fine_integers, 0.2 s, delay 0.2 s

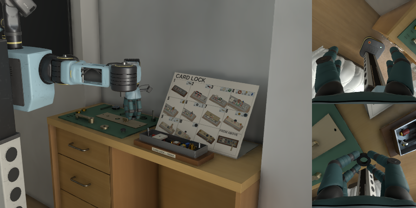R 333 -377 96, 2 1 -100, -66 -75 -2, 16, tips 19 -17 130, 19 15 130, -19 15 130, -19 -16 130. L 298 301 256, 0 0 -100, 39 -92 0, 112, tips 19 66 131, 19 -66 131, -19 -66 131, -19 66 131. Base. Camera -1067 -1218 613, 85 44 -27, 46 -89 0
33339,-37652,9621,-29273,10941,-185,1554,1859,-1652,12997,1857,1521,12991,-1857,1458,12983,-1857,-1616,13043,29849,30095,25640,30788,6215,16,11170,1857,6609,13105,1857,-6607,13105,-1857,-6607,13105,-1857,6612,13102,0,0,0

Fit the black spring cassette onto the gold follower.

29209,-50982,9977,-26047,17341,-340,1483,1859,-1717,12981,1857,1472,12918,-1857,1376,12956,-1857,-1516,12985,29864,30103,25657,30799,6217,42,11170,1857,6610,13104,1857,-6607,13105,-1857,-6607,13105,-1857,6613,13102,0,-6,-2
